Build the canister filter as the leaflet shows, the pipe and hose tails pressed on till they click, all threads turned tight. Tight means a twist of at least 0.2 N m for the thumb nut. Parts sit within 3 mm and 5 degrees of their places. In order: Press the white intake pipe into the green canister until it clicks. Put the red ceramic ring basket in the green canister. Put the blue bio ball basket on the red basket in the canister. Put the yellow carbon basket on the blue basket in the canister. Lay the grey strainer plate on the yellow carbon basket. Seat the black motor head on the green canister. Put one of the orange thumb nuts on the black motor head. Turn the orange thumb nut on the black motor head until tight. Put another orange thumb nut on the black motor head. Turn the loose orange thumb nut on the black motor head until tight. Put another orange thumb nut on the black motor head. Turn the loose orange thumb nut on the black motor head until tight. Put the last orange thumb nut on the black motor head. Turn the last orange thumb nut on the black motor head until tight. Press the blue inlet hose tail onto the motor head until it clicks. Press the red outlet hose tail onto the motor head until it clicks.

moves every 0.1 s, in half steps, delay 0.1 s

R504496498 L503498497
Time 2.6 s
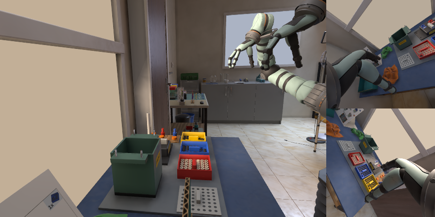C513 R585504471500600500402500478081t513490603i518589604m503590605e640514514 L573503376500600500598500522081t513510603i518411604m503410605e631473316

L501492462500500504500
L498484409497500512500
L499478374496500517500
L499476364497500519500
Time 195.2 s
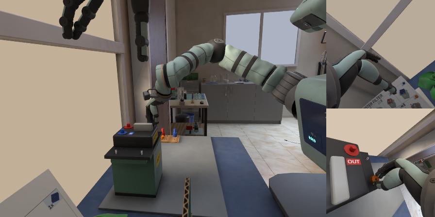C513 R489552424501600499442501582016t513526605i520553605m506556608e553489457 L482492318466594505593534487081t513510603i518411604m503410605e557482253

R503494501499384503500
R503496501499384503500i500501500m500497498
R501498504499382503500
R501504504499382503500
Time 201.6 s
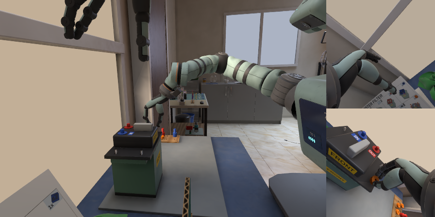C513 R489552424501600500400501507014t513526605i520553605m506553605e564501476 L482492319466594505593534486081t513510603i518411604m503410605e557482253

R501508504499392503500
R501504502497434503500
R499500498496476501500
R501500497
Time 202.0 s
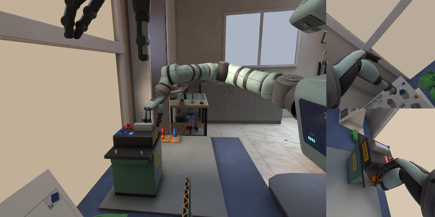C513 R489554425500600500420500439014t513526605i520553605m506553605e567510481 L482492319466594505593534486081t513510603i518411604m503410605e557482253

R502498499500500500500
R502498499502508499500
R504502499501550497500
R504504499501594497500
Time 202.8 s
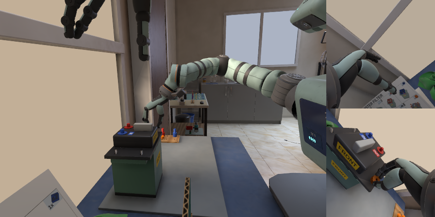C513 R489554424501600499401501512014t513526605i520553605m506553605e564502476 L482492319466594505593534487081t513510603i518411604m503410605e557482253

R501504497502618499500
R502502499502618499500m500502502
R502500499502618499500
R502498499502602499500m500503503
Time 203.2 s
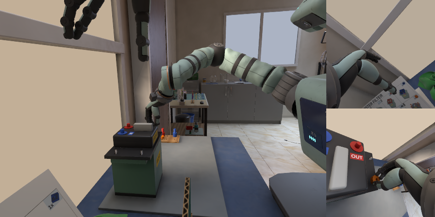C513 R489554424500600499457501590013t513526605i520553605m505551604e550488450 L482492319466594505593534487081t513510603i518411604m503410605e557482253

R502492499502518499500
R504488501500430500500
R506490506499392503500
R506492506499384503500m500499499
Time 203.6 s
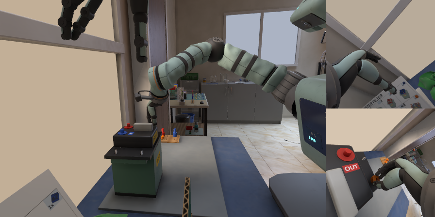C513 R488553423501600500461501592015t513526605i520553605m505554607e551488451 L482492318467594505593534487081t513510603i518411604m503410605e557482253

R505494502498384501500
R503496501498384501500
R503498501498382501500e551546567
R503500501499382503500
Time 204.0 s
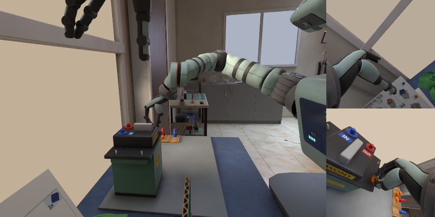C513 R489552424501600500404501529014t513526605i520553605m505553606e562499473 L482492319466594505593534486081t513510603i518411604m503410605e557482253

R501504504499384503500
R501508504499400503500
R500508500498482501500
R501506497497568499500
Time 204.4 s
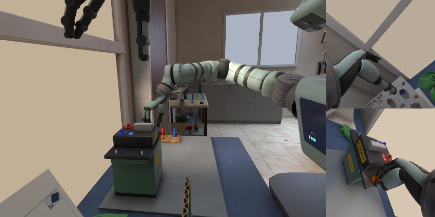C513 R489554425500600501414500449014t513526605i520553605m505553606e568508481 L482492319466594505593534487081t513510603i518411604m503410605e557482253

R503504497499608498500
R501504497500618500500m501501501
R499504498500620500500
R500504500500618500500
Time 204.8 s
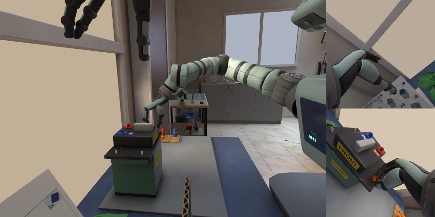C513 R489554424501600500401501512014t513526605i520553605m505552605e564501476 L483492319466594505593534487081t513510603i518411604m503410605e557482253

R500504500502618499500
R500504500502620499500e445450388
R502502499502620499500m500503502
R502498499503602501500i500501501
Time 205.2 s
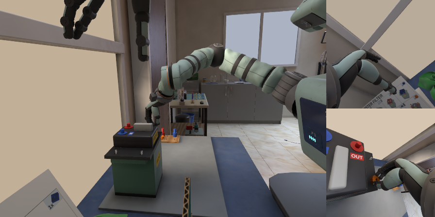C513 R489554424501600499447501585013t513526605i520552605m506551604e552490456 L482492319466594505593534487081t513510603i518411604m503410605e557482253

R502492499503520501500
R505488502501432502500m499501502
R506488506499392503500
R506490504499386503500m500499500
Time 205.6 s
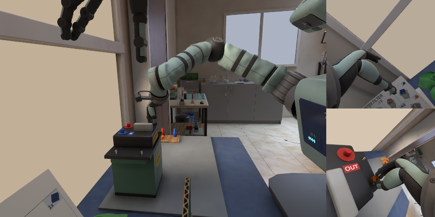C513 R489553424501600500451501587015t513526605i520553606m505554606e553490457 L482492318467594505593534487081t513510603i518411604m503410605e557482253

R503496503498384501500m500498499
R503498501498382501500
R503498501499384503500m500499499
R503498501498384501500
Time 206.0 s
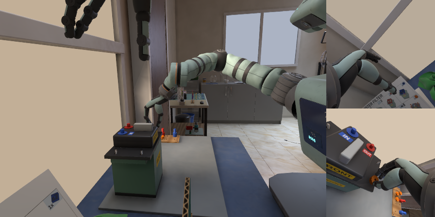C513 R489552424501600500404501529014t513526605i520553606m505553606e562499473 L482492319466594505593534487081t513510603i518411604m503410605e557482253

R501502504498384501500
R499508504497400503500
R501510502498482501500
R501506497499568498500
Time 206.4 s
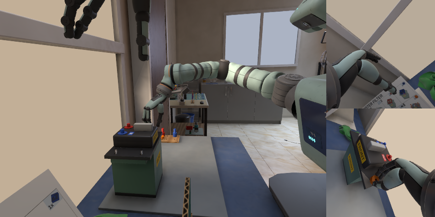C513 R489554425500600500414500448014t513526605i520553606m505552605e568509481 L482492319466594505593534487081t513510603i518411604m503410605e557482253

R503504497500608500500e479456469
R501504497500618500500
R500504500500620500500
R499506503502620499500
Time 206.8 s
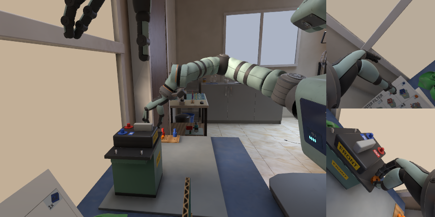C513 R489554424501600499401501512015t513526605i520553606m506554605e564501475 L483492318466594505593534487081t513510603i518411604m503410605e557482253

R501506504502618499500
R504506505502618499500m499498501
R506504506502620499500m499497501
R505502502502612499500m499499502
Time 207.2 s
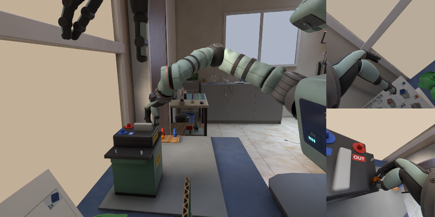C513 R488554424500600499446501584014t513526605i520553606m506553604e552491456 L482492318467594505593534487081t513510603i518411604m503410605e557482253

R504502501503570501500
R504502501501526502500
Rm499500502
Rm499501502
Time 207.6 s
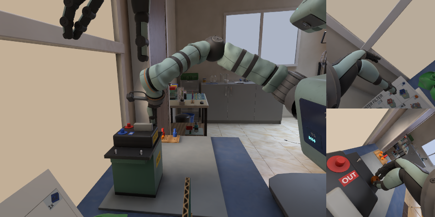C513 R488554424500600500497500600014t513526605i520553606m505551605e547487442 L482492318466594505593534487081t513510603i518411604m503410605e557482253

R503502501500494500500t500498500i500502500m500504502
R504494501500458500500t500492500i500507500m500512502
R507488502500420500500t500492500i500508500m500514502
R506488504499404503500t500493500m500514501
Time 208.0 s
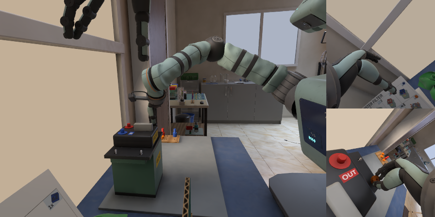C513 R489554424501600500483501599017t513524605i520555606m505553606e549487445 L482492318466594505593534487081t513510603i518411604m503410605e557482253

R506492504499400503500m500503499
R503494503499400503500m501498499e543542589
R503496501498400501500m501496499
R503498501500400500500
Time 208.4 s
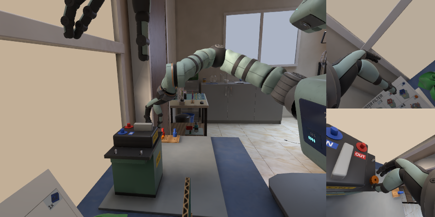C513 R489552424500600499420500561032t513518605i520561606m505563606e557494465 L482492319466594505593534486081t513510603i518411604m503410605e557482253

R501498502500400500500
R501498502498398501500
R501500504498406501500
R501506502499442503500
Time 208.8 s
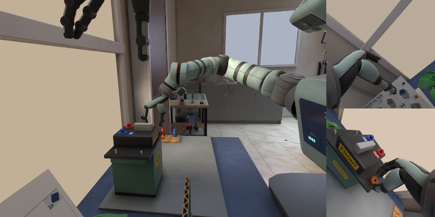C513 R489552424501600501401501488031t513517605i520561606m506561606e566504478 L482492319466594505593534487081t513510603i518411604m503410605e557482253

R500514500498480501500
R499516498
R499516496
R501508497
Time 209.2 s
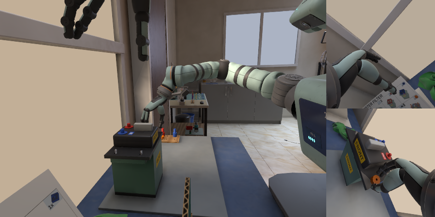C513 R489555425500600500407500463031t513517605i520561606m506561606e568508481 L482492319466594505593534487081t513510603i518411604m503410605e557482253

hold
R503498501
hold
hold
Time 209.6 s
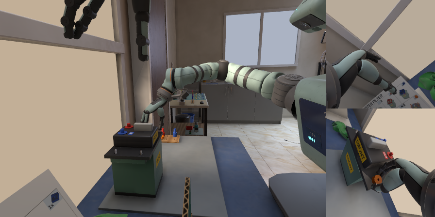C513 R489557424500600500407500463031t513517605i520561606m506561606e567508481 L482492319466594505593534487081t513510603i518411604m503410605e557482253

hold
R504496499
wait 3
Rt500506500i500493500m500494500
hold
Ri500493500m500494500
Ri500492500m500494500
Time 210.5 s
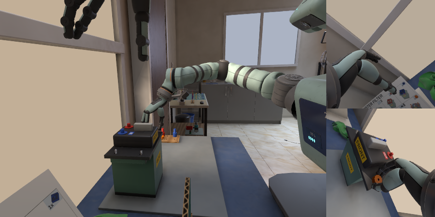C513 R489556424500600500407500463024t513521605i520557606m506557606e567508481 L482492319466594505593534487081t513510603i518411604m503410605e557482253

Rt500500499i500493500m500494500
Rt500501499i500496499m500498499
Rt501512497i499494497m499494497
Rt502524493i498490496m499490495
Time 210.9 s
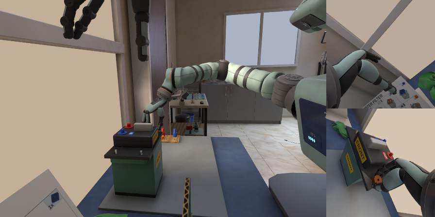C513 R489556424500600500407500463020t513520605i521551606m506554606e567508481 L482492319466594505593534487081t513510603i518411604m503410605e557482253

Rt503531488i497487494m499487493
Rt503529489m499487494
R504496499500510500500i497486494m499486493
R506496500500530500500
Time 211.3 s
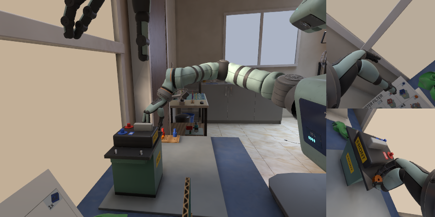C513 R489557424500600500407500464016t513524604i520551605m505554605e567508481 L482492319466594505593534487081t513510603i518411604m503410605e557482253

R507496502501542502500i497486495e494482489
R509496501501546502500
R507496502500536500500t507527489m500483493
R505496502500518500500
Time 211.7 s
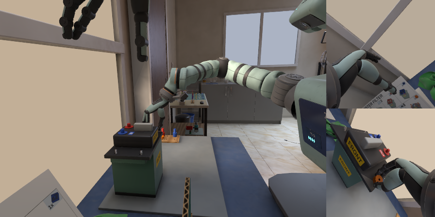C513 R489557424499600500401499489016t508525604i520551605m505556606e566505479 L482492318467594505593534487081t513510603i518411604m503410605e557482253

Rt510525490m499481492
hold
Rt511526489
R507496502500508500500
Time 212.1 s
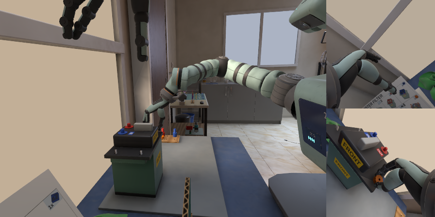C513 R489557424499600500400499497015t508526604i520550606m508556606e566504478 L482492319467594505593534487081t513510603i518411604m503410605e557482253

R507496502500522500500
R505496502499530498500t512526489m496480491
R505496502499532498500
R505496502500526500500
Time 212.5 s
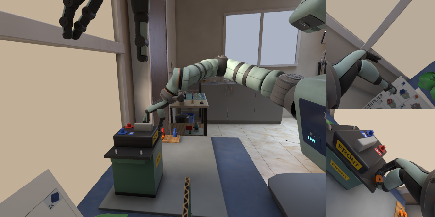C513 R489557424499600499400500510015t508526604i520550606m507557606e564503477 L482492319467594505593534487081t513510603i518411604m503410605e557482253

R507496502502514499500t513526489
R507496502i497485494m503483492
hold
hold
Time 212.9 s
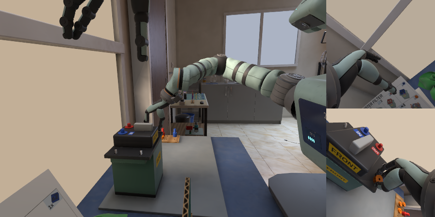C513 R489557424500600500402500521014t509526604i521551606m502555606e563502475 L482492319467594505593534487081t513510603i518411604m503410605e557482253

R506496500500514500500
R506496498500528500500t512526489i495484493m499481491
R506496498499534498500
R504496499499532498500
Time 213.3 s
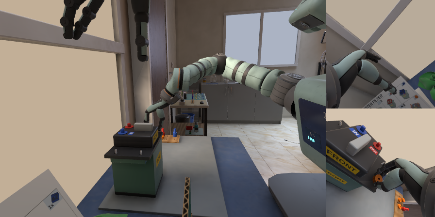C513 R490557424499600500405499531015t509526604i522551606m505556606e561501473 L482492319466594505593534487081t513510603i518411604m503410605e557482253

R504496501500520500500
hold
hold
Rt511520493i497488496m502485494
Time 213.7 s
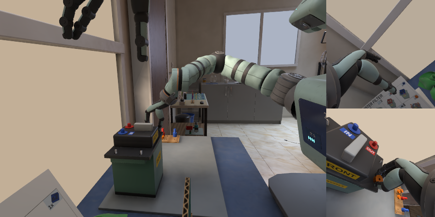C513 R489557424499600500410500544015t509526604i520551605m502556606e559499471 L482492319467594505593534487081t513510603i518411604m503410605e557482253

Rt504507499i499496499m501495499
Rt500499500i500501500m500501500
Rt500499500i500501500
Rt501498499i499502499m499501499
Rt501497499i499502499m499501499
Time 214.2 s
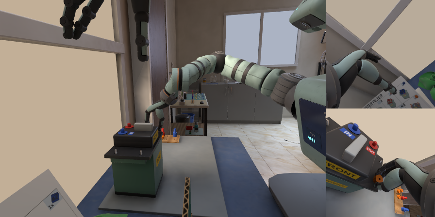C513 R490556423500600500410500544019t509524604i521553606m502559607e559499470 L482492318466594505593534487081t513510603i518411604m503410605e557482253

Rt501494500i500507499m500504499
Rt502494501i499509500m501506499
Rt502495501i499509500m503504499
Rt502497501i499505500m503500500
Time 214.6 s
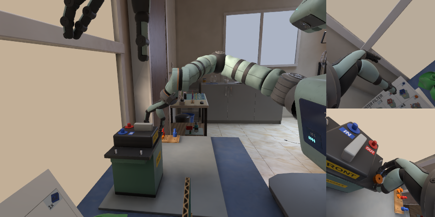C513 R490556424500600500410500544030t510519604i521560605m502563605e559499470 L482492319466594505593534487081t513510603i518411604m503410605e557482253

Rt502499500i499500500m502497500
Ri500498500m501497500
hold
hold
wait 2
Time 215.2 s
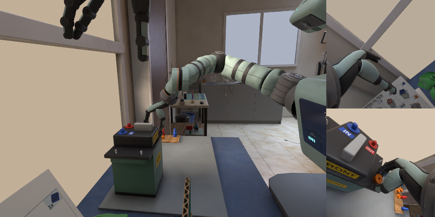C513 R490556424500600500410500544031t512518604i520561605m505561605e559499470 L482492319466594505593534487081t513510603i518411604m503410605e557482253

R503468508t500495500i500504500m500505500
R501448523
R499470564500498500500
R494502606500496500500e545518546
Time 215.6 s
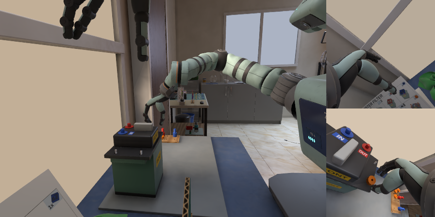C513 R489550428500600500410500544038t512514604i520564605m505565605e561497471 L482492319466594505593534487081t513510603i518411604m503410605e557482253

R490520624500494500500
R490526626500494500500
R492532623500494500500
R492536619
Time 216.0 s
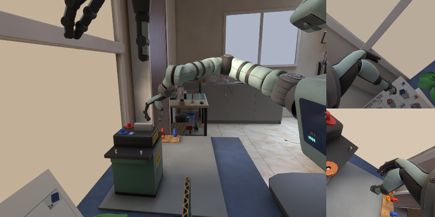C513 R487555454500600499408501540040t512513604i520565605m505566605e572502482 L482492319466594505593534486081t513510603i518411604m503410605e557482253

R493542615501496502500
R493548615501494502500
R493550615
R490552613503496501500e495528504
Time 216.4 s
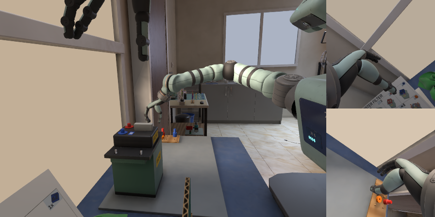C513 R485566481500600499407500537040t512513604i520565605m505566605e579509487 L482492319466594505593534487081t513510603i518411604m503410605e557482253

R490552613503494501500e485528499
R492550611500494500500e473542496
R492550611500496500500
R491546603501496502500
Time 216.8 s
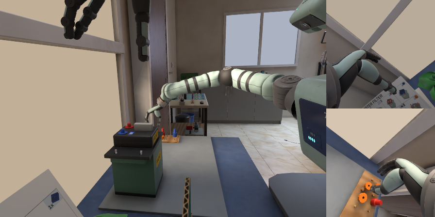C513 R483578506501600499406501533040t512513604i520565605m505566605e577516488 L482492319466594505593534486081t513510603i518411604m503410605e557482253

R494528563
R500508517
hold
hold
